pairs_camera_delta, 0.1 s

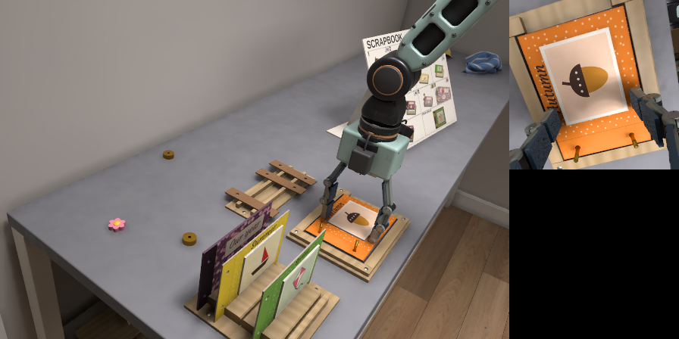R 177 94 800, -11 84 53, 80 40 -46, 86. Camera 519, 11 -84 -53

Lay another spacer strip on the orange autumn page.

position x=+0 y=-6 z=-3
